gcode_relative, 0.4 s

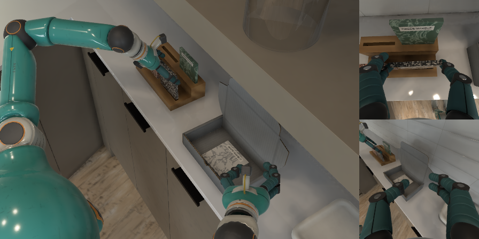R 488 -194 261, 71 60 -38, 69 -70 19, 40, tips 0 -29 145, 12 28 147, -12 28 147. L 576 317 119, 62 -1 -78, -8 -100 -5, 99, tips 0 50 150, 12 -70 147, -12 -60 147. Base. Camera 91 -538 1002, 35 56 -75, 85 -53 0

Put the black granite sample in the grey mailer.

T1 G91 G1 X0.0 Y0.0 Z0.0 A0.0 B0.0 C0.0 S40.2
T2 G91 G1 X-26.6 Y-63.4 Z44.9 A0.0 B-1.4 C-0.2 S83.2
